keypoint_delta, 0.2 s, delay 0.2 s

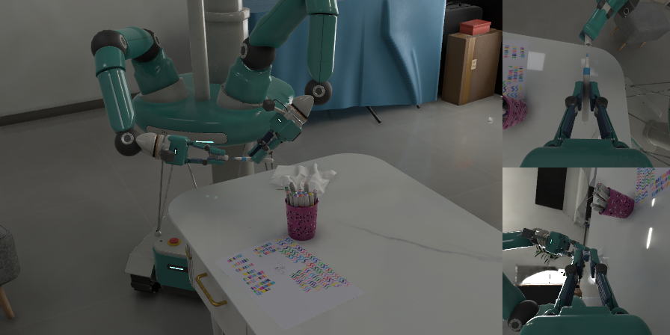R -108 653 1431, 98 20 -3, -20 94 -28, 11. L -12 672 1475, -72 67 -20, -41 -18 89, 11. Camera 832, -2 43 90, 100 4 0

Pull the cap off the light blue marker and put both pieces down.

R495499497499509498503489504 L503501501504501490495497509
